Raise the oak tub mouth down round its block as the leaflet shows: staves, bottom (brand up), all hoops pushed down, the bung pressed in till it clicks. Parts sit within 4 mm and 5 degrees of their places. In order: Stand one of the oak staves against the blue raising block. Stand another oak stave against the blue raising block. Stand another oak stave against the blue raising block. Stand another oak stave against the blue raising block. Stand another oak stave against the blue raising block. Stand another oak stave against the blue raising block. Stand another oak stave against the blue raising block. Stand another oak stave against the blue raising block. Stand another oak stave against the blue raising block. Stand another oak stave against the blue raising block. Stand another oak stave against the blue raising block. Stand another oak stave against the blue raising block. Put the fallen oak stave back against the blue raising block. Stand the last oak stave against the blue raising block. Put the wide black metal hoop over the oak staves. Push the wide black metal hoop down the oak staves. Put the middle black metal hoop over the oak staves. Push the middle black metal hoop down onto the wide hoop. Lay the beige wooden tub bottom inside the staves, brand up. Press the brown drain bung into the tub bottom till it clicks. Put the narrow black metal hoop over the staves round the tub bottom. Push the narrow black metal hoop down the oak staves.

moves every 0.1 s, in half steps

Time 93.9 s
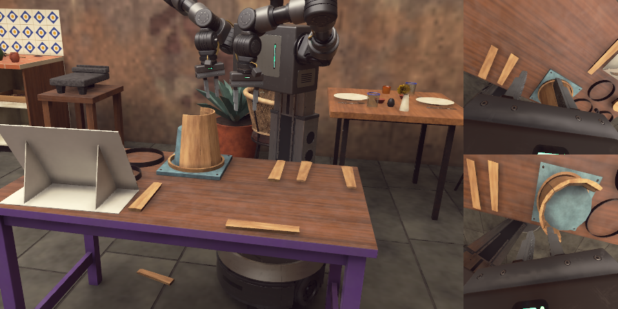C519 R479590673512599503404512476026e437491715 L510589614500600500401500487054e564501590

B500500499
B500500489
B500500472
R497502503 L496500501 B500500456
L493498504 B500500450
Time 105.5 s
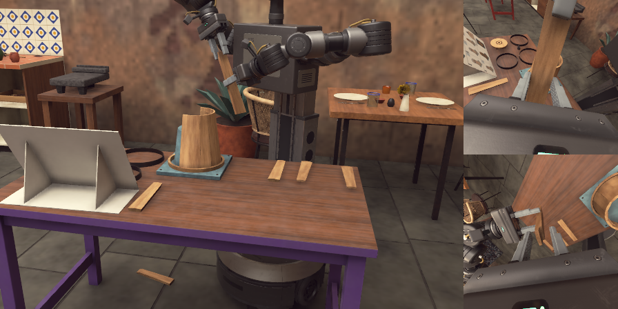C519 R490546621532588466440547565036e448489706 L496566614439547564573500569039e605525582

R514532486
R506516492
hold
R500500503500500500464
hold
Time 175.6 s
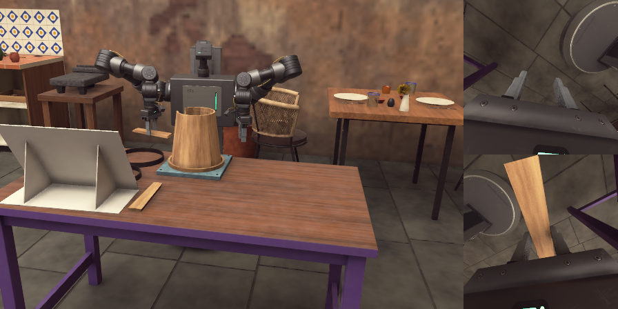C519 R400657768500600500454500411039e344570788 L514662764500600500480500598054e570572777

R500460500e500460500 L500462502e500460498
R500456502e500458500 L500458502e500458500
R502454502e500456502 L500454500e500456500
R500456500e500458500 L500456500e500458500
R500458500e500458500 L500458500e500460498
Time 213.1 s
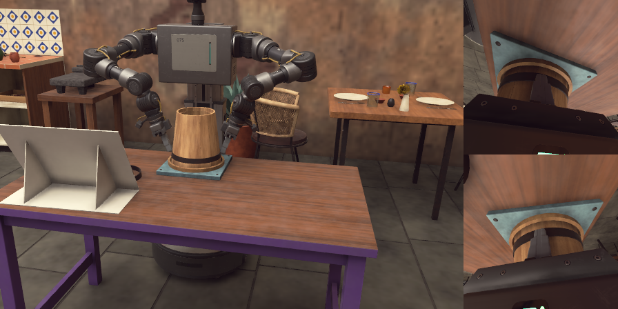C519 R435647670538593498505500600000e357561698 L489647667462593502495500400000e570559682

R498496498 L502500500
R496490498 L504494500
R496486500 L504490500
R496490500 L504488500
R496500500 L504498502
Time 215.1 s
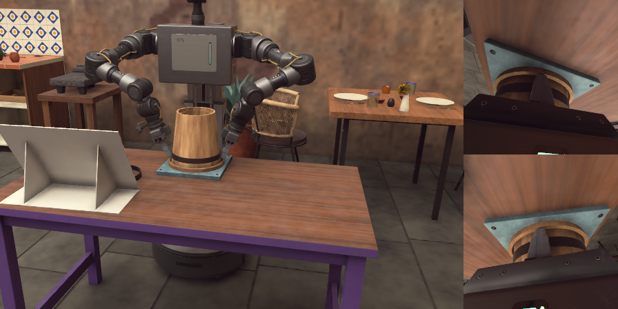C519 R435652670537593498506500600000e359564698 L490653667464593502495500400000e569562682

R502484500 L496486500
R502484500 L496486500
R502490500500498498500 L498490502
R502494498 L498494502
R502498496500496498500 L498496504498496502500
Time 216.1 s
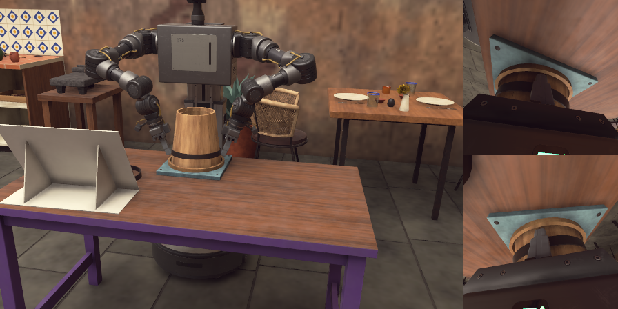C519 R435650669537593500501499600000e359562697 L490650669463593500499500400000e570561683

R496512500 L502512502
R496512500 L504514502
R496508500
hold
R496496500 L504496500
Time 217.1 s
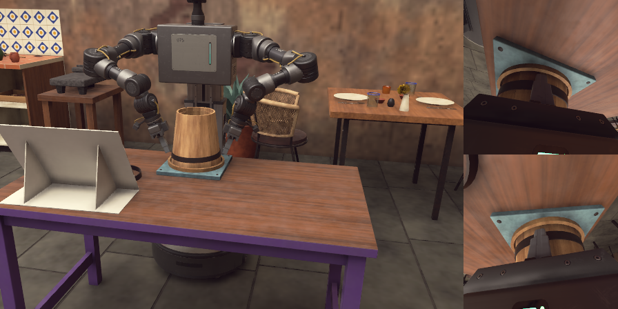C519 R434647669538593500501500600000e357561697 L491648669463593500499500400000e572560683

R504482500 L494480498
R506492500 L492492500
R506498500
L498500500
hold
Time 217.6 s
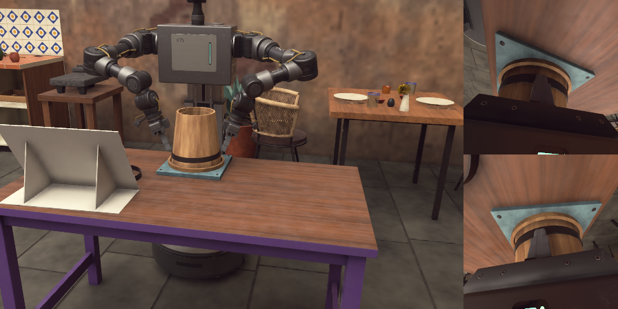C519 R435645669538593500501499600000e358559697 L490645669463593500499500400000e571559683

hold
R500502500 L496500500
R502504500 L494500500502498502500
R504510502 L494506500
R506512502 L496510500
R504512502498500500500 L496512500
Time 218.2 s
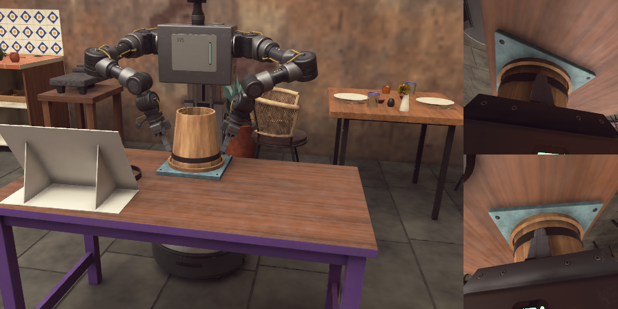C519 R435646669537593500501499600000e359561697 L489646669462593501500501400000e571559683

R502506500
L496506500
hold
hold
R486488501502500502500e490482500 L510488502e510486506
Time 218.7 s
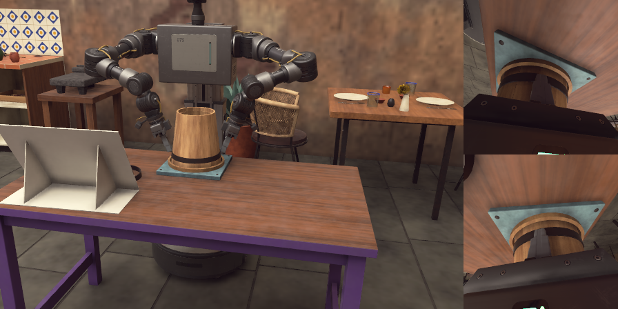C519 R436646669538593499501500600000e359561697 L489646669462593500500500400000e571560683

R468472504502504502500e474470505 L522472501e518474509
R445468513506518504500 L524466501
R423480528512532505526 L516474501
R402494539518548509500 L506486502
R386506546523562511500
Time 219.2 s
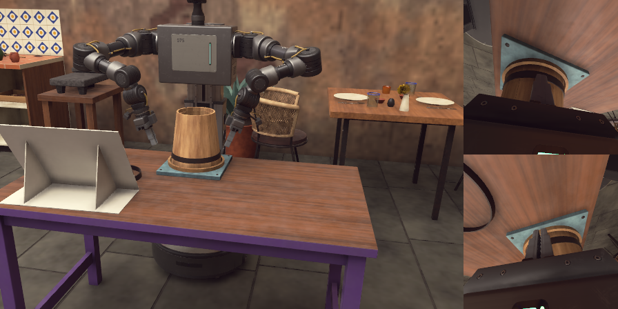C519 R416642675532595499529491595010e345556703 L494640669462593501500500400000e575555685

R382512550523568511500e419498554
R383512554523570513500
R381510554521570513500
R379510554519572513500
R380510552517570513500
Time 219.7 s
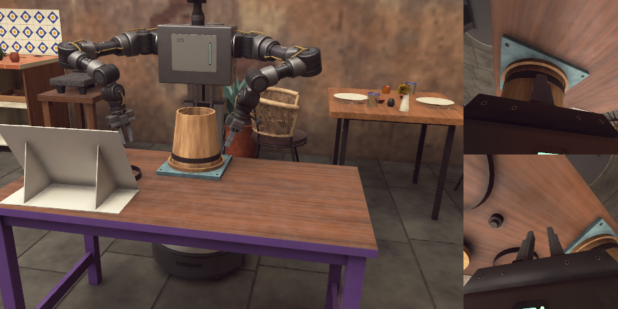C519 R385644689521598500581483555026e324556719 L494640669462593501500501400000e575555685

R380510550517570513500e439492571 L500500500
R386510548513566511500e445488571
R404508543509558512500
R435506531506540508500
R463502516504522504500
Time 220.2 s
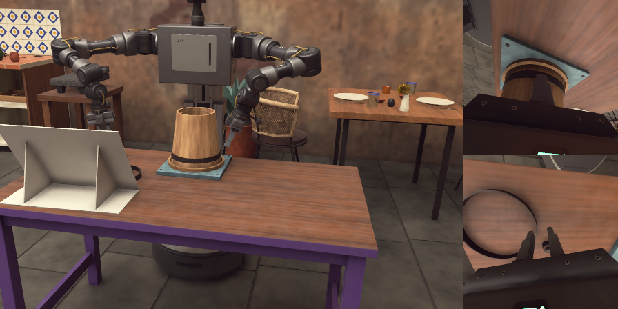C519 R361647699513599500599487508026e311555737 L494640669462593501500501400000e575555685

R486502505502510502500
R496500500
hold
hold
R500506500
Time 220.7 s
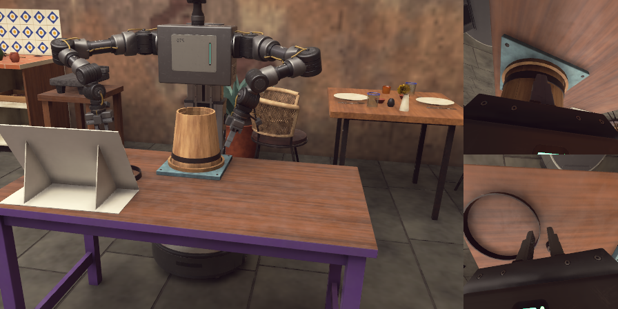C519 R360647700512599500599488505026e310555738 L494640669462593501500501400000e575555685

R500514500
R502530500
R502546498
R502556500
R500554500500502500500
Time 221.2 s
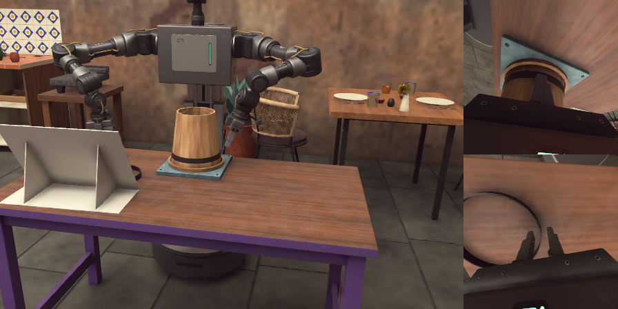C519 R360657699512599501599488505026e312560737 L494640669462593501500501400000e575555685

R502538500
R502520500
R500508500500500500500
R500502500500500500474
hold
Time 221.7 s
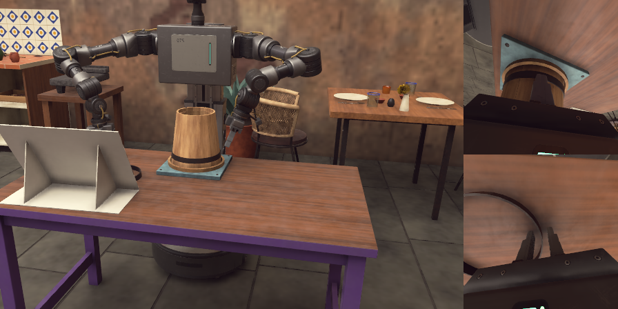C519 R360661699512599501599488505026e313564736 L494640669462593501500501400000e575555685

hold
hold
hold
hold
R500496500
R500478500
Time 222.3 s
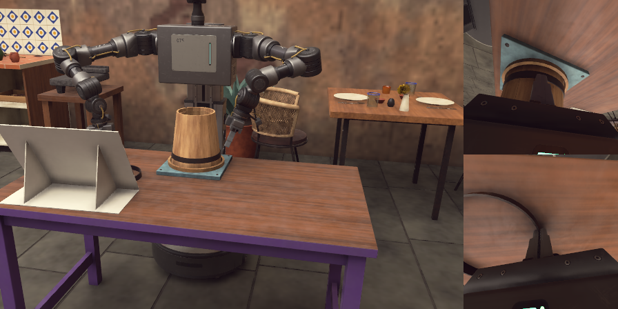C519 R360661699512599501599488504002e313564736 L494640669462593501500501400000e575555685

R502456500500498500500
R510428496498488502500e498454492
R524408491496474504500
R547396482494450506500
R567392475494428506500e541418434
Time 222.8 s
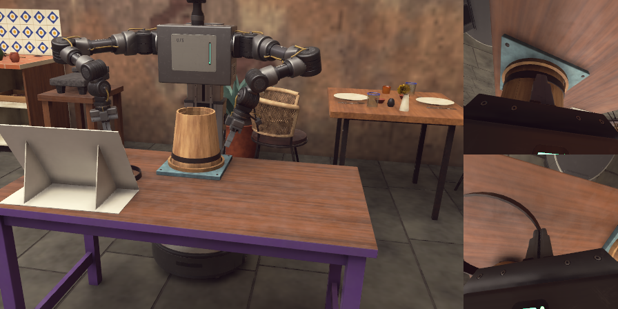C519 R367640697511599500595490531002e313553733 L494640669462593501500501400000e575555685

R579392468492412508500e560388419
R581394468492408508500e576386422
R585398468494406508500e587384430
R583408470494410508500e589400442
R583414468494408508500e592416449
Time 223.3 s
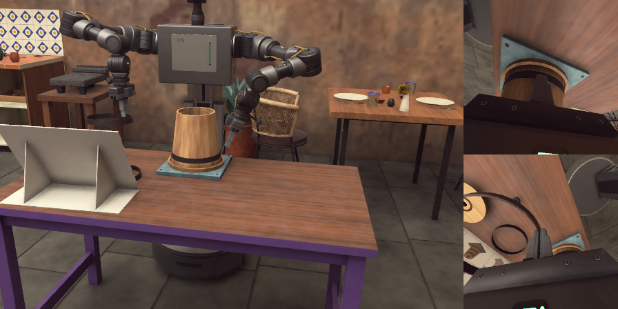C519 R388614688504600501540498591002e332525714 L494640669462593501500501400000e575555685

R583424468496408508500e590434456 L500498500
R583436468498408506500e596432463 L502494500
R583442468498410506500e603422475 L502484500
R583450468498410506500e607434479 L504468502
R583456468498408506500e603452481 L508454504498498500500
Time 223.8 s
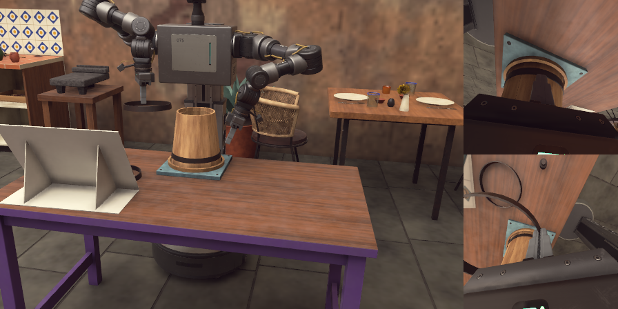C519 R410598680497600502458497591002e359507705 L494636669462593500500500400000e576553685

R581468470500410506500e599466483 L508444504
R581476468502410506500e601472487 L508440504500498500500
R581484468504410506500e604480491 L508438502
R581490468504410506500e606486495 L508438504500498500500
R577500472504416504500e594500493 L508444504
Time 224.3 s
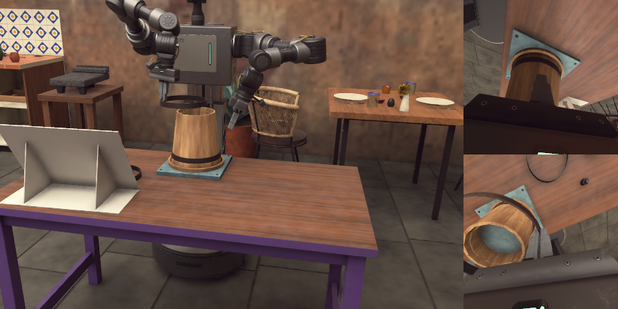C519 R432594672489599501405490529002e387500702 L497620670462593499502499400000e580544688

R565504475504426504500e582508494 L506450504500498500500
R543506482504450502500e556508497 L504466502
R524504491502474500500 L500482500
R508500496500490498500 L500492500
L498496500
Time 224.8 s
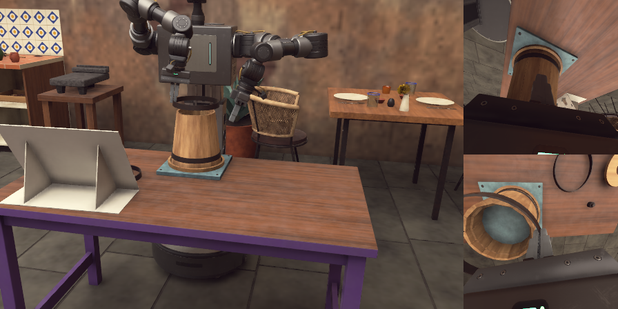C519 R440595668487599500401487496002e401501701 L498614670462593499503500400000e582539690

hold
hold
R500504500
R498512500500500496500
R496530500500500494500 L494500500
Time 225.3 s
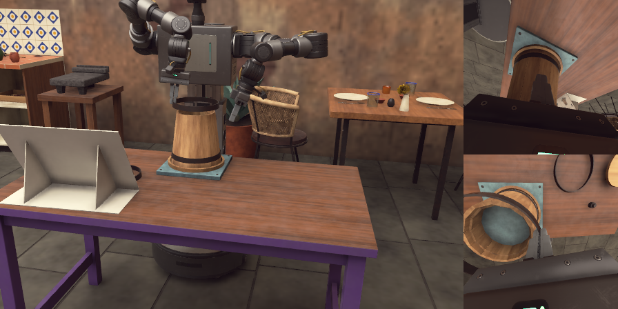C519 R440597668488599499401488497002e400502701 L498614670462593499503500400000e581539689

R494544500500502494500 L486500501
R492552498500502494500 L472500499
R492550498500500494500 L460498500
R494536498500500494500 L454498500
R498518500 L456498500500498498500
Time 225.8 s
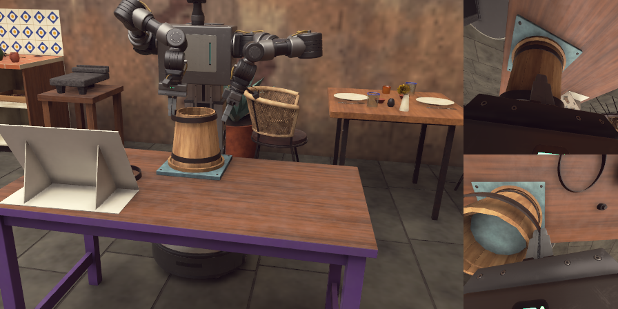C519 R438609668492600500400492497002e396510697 L490613669462593499503500400000e575539685

L470498501
R500500502500500500510 L484498503
hold
hold
L500500500
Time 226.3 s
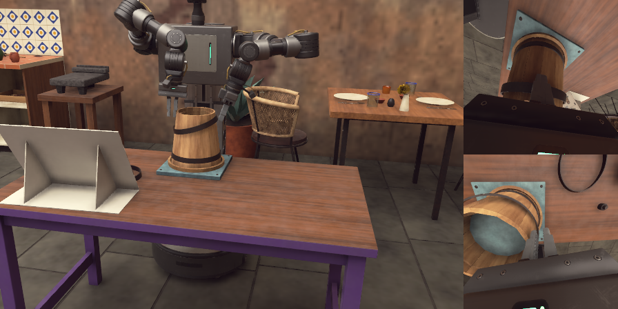C519 R438610668492600499400492498012e396511696 L487613670463593498504500400000e571538682

R498498502
R498484502500502498500 L494502500
R500472500500508496488 L496510500500500502500
R496482500500526492500 L498530500
R492502500499546486500 L502548500
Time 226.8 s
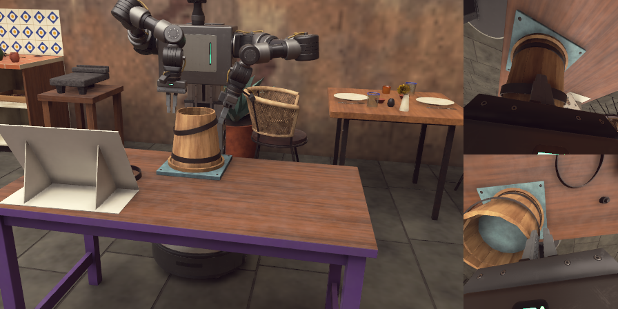C519 R438606668496600500401496511003e393510697 L487618670463593498504500400000e571541682

R490516498501566480500e435528491 L504560500e502532500
R488518499503578476500 L506562500
R486518501507584476500 L506554500
R488518501511584475500 L506540502
R488518501515584475500 L504524502
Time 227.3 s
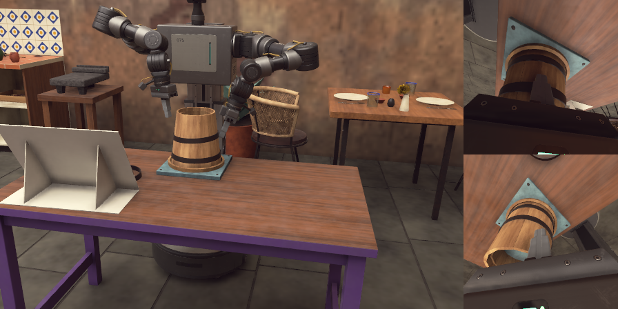C519 R435611668517599501434511574000e373520695 L488631670463593499503500400000e572549682

R488518501517580475500
R486518501521580475500e428552512 L504496500
R488518499523574477500 L506486502
R496522500519556483500 L502474502
R508530502515538487500 L494468500
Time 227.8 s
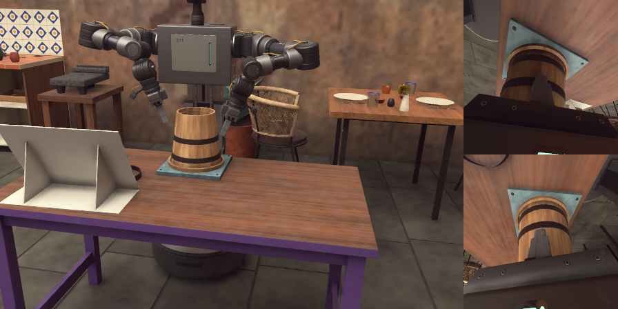C519 R433616668536593501491502600000e357534698 L489628670463593498504500400000e573549683

R518542501508520494500 L494476498
R524548501 L496490498
R522540501
R514524499
R506510500 L500498502
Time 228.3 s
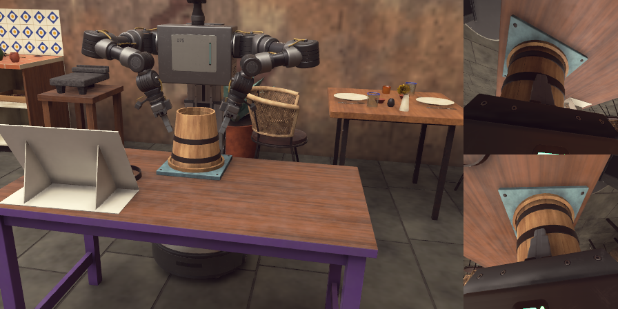C519 R437626668538593501497500600000e359543696 L488626670463593498504500400000e572547682

hold
hold
hold
R500502500 L500502500
R500504502 L498504500
R502510502 L496508500
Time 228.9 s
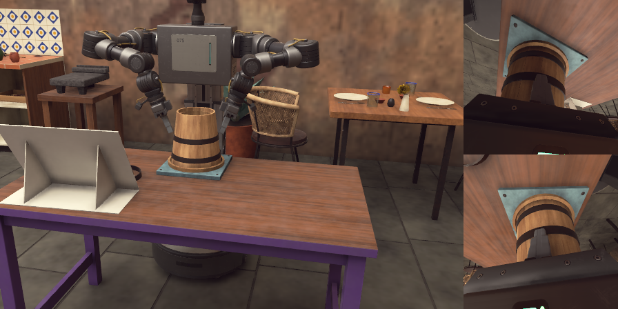C519 R437626668538593501497500600000e359543696 L488626670463593498504500400000e572547682

R502512500 L494512500
R502510500 L494512500
R502506500
L498506500
L498506500502502500500
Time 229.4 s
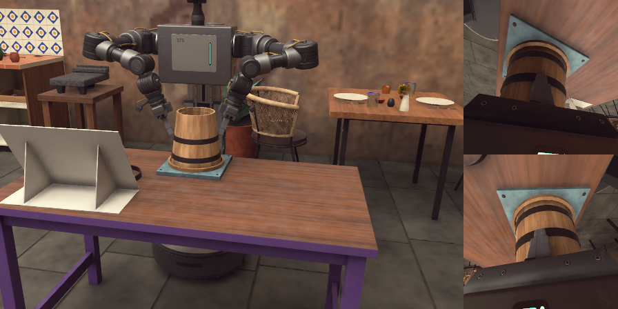C519 R438628668538593501497501600000e360545695 L487628670463593498504500400000e571548682

hold
hold
R488488499 L508490500
R470474497498496500500 L520474501
R448472493490488500500 L524468501
